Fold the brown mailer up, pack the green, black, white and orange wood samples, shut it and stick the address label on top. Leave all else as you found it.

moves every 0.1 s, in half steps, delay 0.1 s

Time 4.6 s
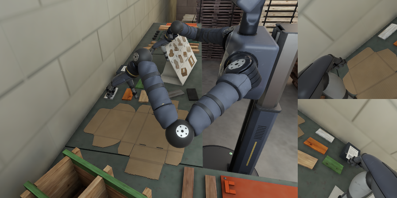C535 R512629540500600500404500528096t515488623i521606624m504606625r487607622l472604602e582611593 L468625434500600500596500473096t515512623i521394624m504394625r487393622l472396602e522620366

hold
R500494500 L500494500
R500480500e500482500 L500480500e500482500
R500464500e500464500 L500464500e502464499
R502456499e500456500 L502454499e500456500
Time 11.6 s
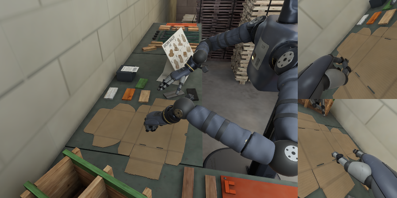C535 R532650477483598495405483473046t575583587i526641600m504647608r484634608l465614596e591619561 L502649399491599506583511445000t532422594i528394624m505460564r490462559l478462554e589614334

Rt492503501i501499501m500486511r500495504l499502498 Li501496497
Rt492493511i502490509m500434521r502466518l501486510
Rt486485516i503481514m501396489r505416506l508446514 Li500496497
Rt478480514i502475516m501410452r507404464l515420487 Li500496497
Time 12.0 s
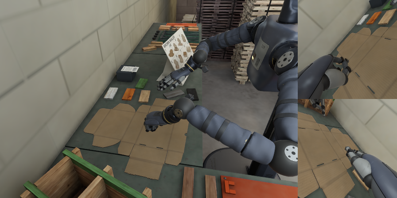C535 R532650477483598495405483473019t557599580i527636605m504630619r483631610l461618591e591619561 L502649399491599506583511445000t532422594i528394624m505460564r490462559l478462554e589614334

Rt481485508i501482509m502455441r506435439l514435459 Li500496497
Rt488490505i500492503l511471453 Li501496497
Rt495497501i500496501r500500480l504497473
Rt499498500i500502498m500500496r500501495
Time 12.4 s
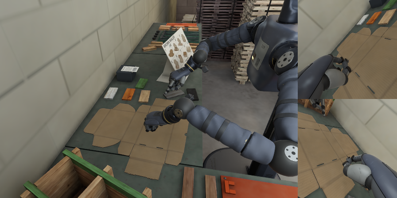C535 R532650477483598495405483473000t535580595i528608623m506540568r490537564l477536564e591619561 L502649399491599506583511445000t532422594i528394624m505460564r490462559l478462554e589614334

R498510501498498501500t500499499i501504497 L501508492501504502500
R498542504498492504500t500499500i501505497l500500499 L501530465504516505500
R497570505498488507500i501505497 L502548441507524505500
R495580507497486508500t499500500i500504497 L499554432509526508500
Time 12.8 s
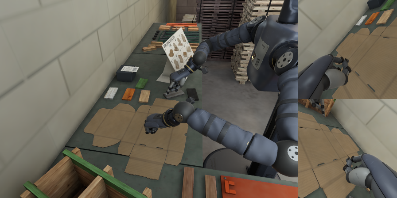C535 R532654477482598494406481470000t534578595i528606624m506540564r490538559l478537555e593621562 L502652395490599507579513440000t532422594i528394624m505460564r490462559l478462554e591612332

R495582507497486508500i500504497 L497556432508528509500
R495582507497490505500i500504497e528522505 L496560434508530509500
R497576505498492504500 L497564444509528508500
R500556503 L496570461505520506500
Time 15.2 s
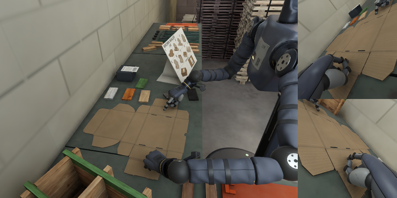C535 R530679478475596489412473461000t533578595i529611621m506540564r490538559l478537555e628657537 L501677375486597521554526420000t532422594i528394624m505460564r490462559l478462554e595622336

hold
hold
Ri500494503 Le504514507
L498500501e509532519
Ri500493503 L500500503e508542528
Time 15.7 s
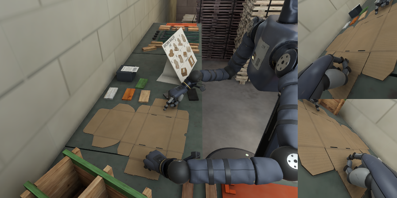C535 R530679478475596489412473461000t533578595i529611621m506540564r490538559l478537555e628657537 L501677375486597521554526420000t532422594i528394624m505460564r490462559l478462554e595624336

Le507544533
Ri500494502 Le504546539
Le503544543
Le498542547
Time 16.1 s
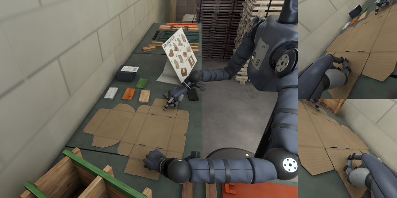C535 R530679478475596489412473461000t533578595i529611621m506540564r490538559l478537555e628657537 L501677375486597522554526420000t532422594i528394624m505460564r490462559l478462554e597633344

R501508502502500496500i500494502 L499500498498500501500e495540549
Le494530539
hold
Ri500493502
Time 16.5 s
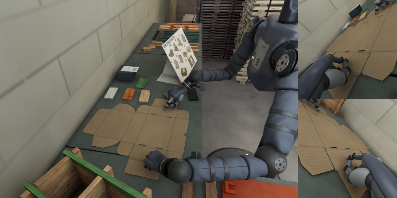C535 R530679478475596489412472461000t533578595i529611621m506540564r490538559l478537555e628657537 L501677375485597521554526420000t532422594i528394624m505460564r490462559l478462554e596642354

hold
hold
R501502502i499493502 L498508501
R503496500 L498514501
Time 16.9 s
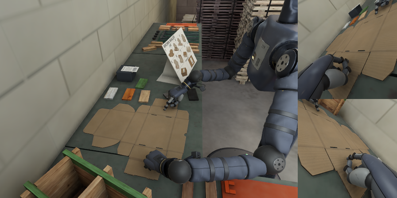C535 R530679478475596489412472461000t533578595i529610621m506540564r490538559l478537555e628657537 L501677375485597521554526420000t532422594i528394624m505460564r490462559l478462554e596642354

R500502500i499493502 L500516500
R500510500 L501516502i500497497
L501516502i500497497
R500510500
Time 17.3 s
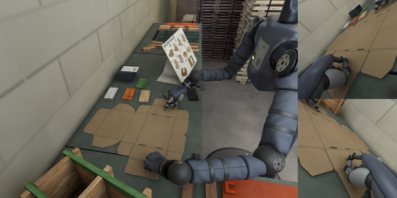C535 R530679478475596489412473461000t533578595i529609621m506540564r490538559l478537555e628657537 L501679375484596522554527420000t532422594i529391623m505460564r490462559l478462554e596642355

Li500500498
Ri500494502
Ri500494502 Li500499499
Li500502501
R501508502502498496500 L504504499
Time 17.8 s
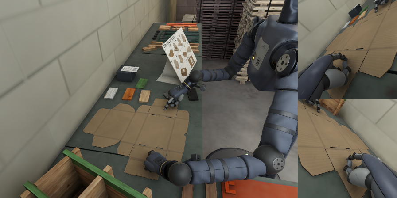C535 R530679478475596489412472461000t533578595i528609621m506540564r490538559l478537555e628657537 L501680375485596522554527420000t532422594i529388619m505460564r490462559l478462554e596643355

R506508500502492496500 L532504494499492498500i500503502
R510508499502486496500 L560506487499486498500
R514508498503482495500 L576504484499484498500
R513508497502482496500i501493503 L575504486499484498500i501506503
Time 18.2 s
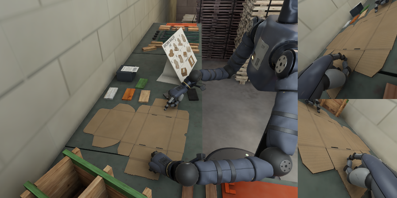C535 R530679478475596487414472458000t533578595i528610621m506540564r490538559l478537555e628656540 L505680374484596521558527423000t532422594i528386619m505460564r490462559l478462554e604644353

L546504492499490498500i501507503
Ri502493503 L516504497
R502508499505498496500 Li501505502
Li501505503
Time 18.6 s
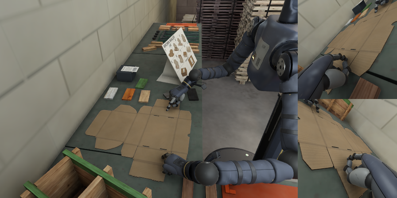C535 R532679478476596485418472450000t533578595i528610621m506540564r490538559l478537555e627654543 L517679372482596519565527429000t532422594i529388620m505460564r490462559l478462554e617646351

Ri502493502
R500504500503498495500 L498500501497504497500i500507503
R488478508503492492500 L494476511493516495500i500506502
R473454518506486489500 L490454522490530495500
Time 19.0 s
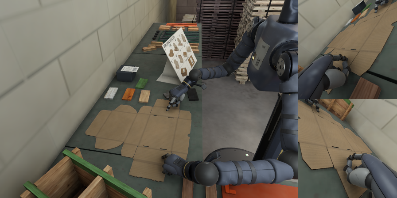C535 R532679478477596486418473450000t533578595i528609622m506540564r490538559l478537555e626654543 L517679371482596520564526428000t532422594i529388621m505460564r490462559l478462554e616646351

R449458533508486491500i500499500 L488458545489536496500
R433480545508486491500i499505498 L491480566489536496500i500498499
R426492548508486491500i499506498 L493492575489534496500i500497499e443496517
R424494547506486492500 L492494576489534496500
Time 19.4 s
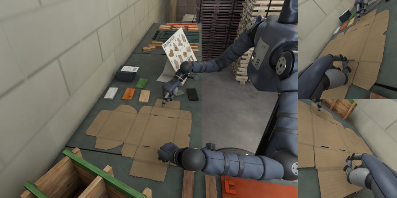C535 R522672485485598489422481440000t533578595i530605623m506540564r490538559l478537555e612646549 L516672381490598515545518412000t532422594i529393622m505460564r490462559l478462554e606641348

R424496547505486493500 L491494579490536495500
R430496544505488493500 L491494579490536495500
R460496527503492495500 L491494582490536495500
R488498508 L492498583490532495500
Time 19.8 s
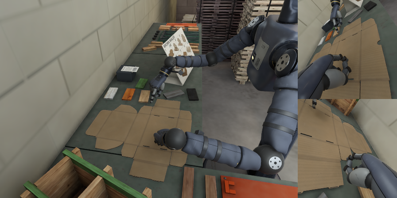C535 R506671495492599492428489432000t533578595i529609621m506540564r490538559l478537555e597637549 L514671398496600509520509402000t532422594i529390622m505460564r490462559l478462554e592640354

L500508582493524498500
L506518577497514500500
L505520546500506500500
L502518514
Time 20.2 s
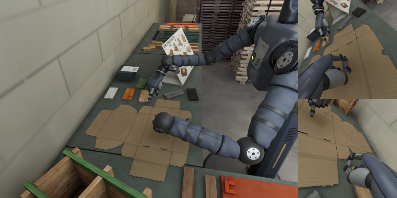C535 R504671496493599493429490431000t533578595i529609621m506540564r490538559l478537555e596636548 L513672416500600503501503400000t532422594i529390622m505460564r490462559l478462554e582640364

L500516500
L500516497
L502516499
L500520500i499501500
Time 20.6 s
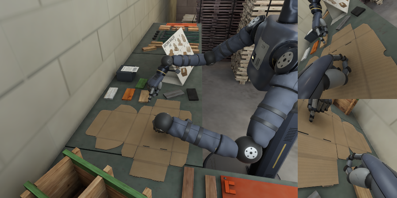C535 R505671496493599493429490431000t533578595i529609621m506540564r490538559l478537555e596636548 L513676417500600504500504400000t532422594i530389621m505460564r490462559l478462554e582641365

R498502501 L500520500
Li499503501
hold
Li498504502
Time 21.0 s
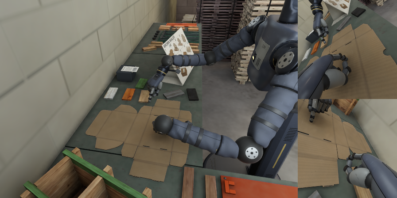C535 R505671496493599493429490431000t533578595i529609621m506540564r490538559l478537555e596636548 L513676417500600507500507400000t532422594i530387620m505460564r490462559l478462554e582642365

hold
Li498505502
R496502501 Li498505502
R494504502 L501516502i498506502
Li497506502
hold
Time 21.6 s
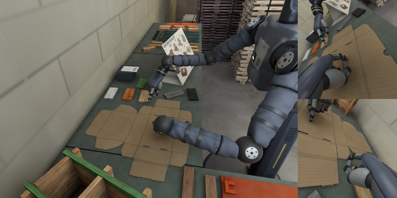C535 R504671496493599493429490431000t533578595i529609621m506540564r490538559l478537555e595636548 L513676417500600507500507400000t532422594i530388620m505460564r490462559l478462554e582642365

Li497506503
hold
R500506500
R501516502 Li498506503
R501526502 Li498507502
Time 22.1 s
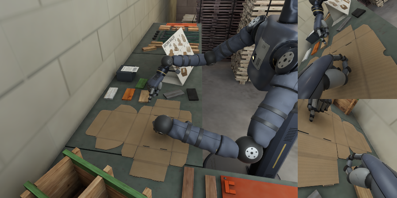C535 R505672496493599493429490431000t533578595i529609621m506540564r490538559l478537555e596636548 L513676418500600507500507400000t532422594i529389621m505460564r490462559l478462554e582642365

R497532500 Li498506502
R495528494 Li498505502
R494516487 Li498507502
R494506484
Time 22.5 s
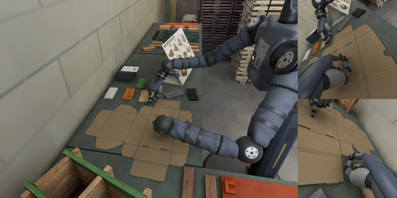C535 R504677496493599492429490431000t533578595i529610621m506540564r490538559l478537555e597637547 L513676418500600507500507400000t532422594i529389621m505460564r490462559l478462554e582642365

R495504485
R495504488
Ri501503499
R498504494500500500500 Li498507503
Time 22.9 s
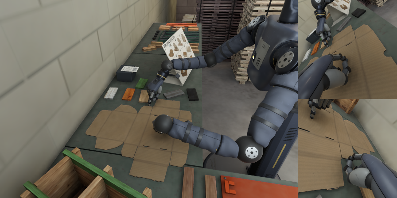C535 R504677494492599492428489431000t533578595i527606623m506540564r490538559l478537555e596638545 L514676418500600507500507400000t532422594i529390621m505460564r490462559l478462554e582642365

R499502496497500503500i502505498
R499498496494498508500i503506498
R498496494489498512500i503507498
R496494490485498516500i504507497
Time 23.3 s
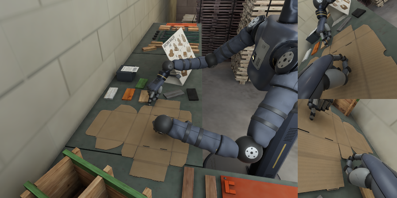C535 R504676493488599488429483432000t533578595i527605623m506540564r490538559l478537555e598639546 L513676418500600507500507400000t532422594i529390621m505460564r490462559l478462554e582642365

R495490485482498518500i504509497
R494486481482498518500i505509497
R492484475480498520500i505510496
R491484468482498518500i505508496
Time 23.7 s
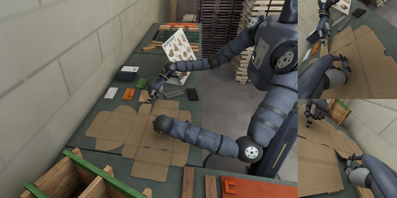C535 R503674492476594477432467434000t533578595i527607623m506540564r490538559l478537555e603642547 L513676418500600507500507400000t532422594i528391622m505460564r490462559l478462554e582642365

R490484461486498515500i506508496 Li498505502
R488486455491498511500
R486488454494498505500i504503499
R486492454502500499500i503501499 Li499505501
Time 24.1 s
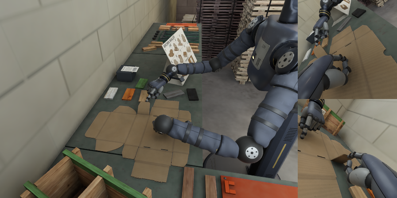C535 R500669482465587466438451440000t533578595i531618618m506540564r490538559l478537555e605645543 L513676417500600507500507400000t532422594i528390622m505460564r490462559l478462554e582642365

R485496455509500492500i501498501
R485500452511500488500i499495502
R484508448512500487500i499495502
R484518451515500484500i498494503
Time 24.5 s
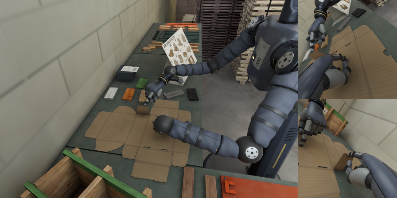C535 R498668472470590470435457437000t533578595i534620616m506540564r490538559l478537555e599644537 L513676418500600507500507400000t532422594i528390621m505460564r490462559l478462554e583642365

R485528458517500483500i498493503
R487534469515500484500i497491505 Li499507503
R490536477514500488500i497492504
R494532487509500492500i496493503 Li499507503
